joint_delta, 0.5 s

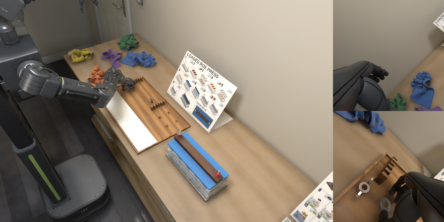R joints 51 7 -82 68 16 -64 74, 563 33 15, 0 0 -100, 100 1 0, 20, tips 14 16 91, 14 62 92, 5 36 62, -9 33 55, -18 33 50. L joints 138 79 -115 113 83 -64 31, 512 347 452, 20 -2 -98, -98 9 -20, 81, tips 13 10 103, 18 -89 104, 3 -90 105, -11 -90 102, -24 -88 86. Torso joints 860. Base. Camera 78 -1148 1082, 39 58 -71, 83 -55 0

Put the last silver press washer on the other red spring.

R498500500495499505499501t500500500m500501500r500500499l501500499 B500500500
